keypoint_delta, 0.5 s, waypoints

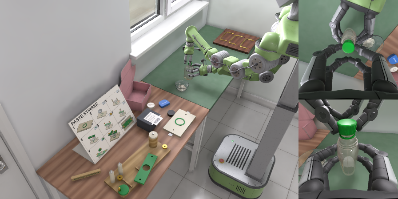R 315 1174 1656, -86 34 38, 41 0 91, 40, tips 18 -28 146, 18 28 146, -18 28 146, -18 -28 146. L 295 1101 1660, 0 100 -1, -16 -1 -99, 24, tips 18 20 146, 18 -20 146, -18 -5 142, -18 6 142. Base. Camera 1275, 0 67 75, 100 0 0

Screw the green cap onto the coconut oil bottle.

R500500500506500514494500486t500529489i500460482m500460482r500540482 L515501512479501539521500464t500488496i499518494m500503499r500497499 B500500500
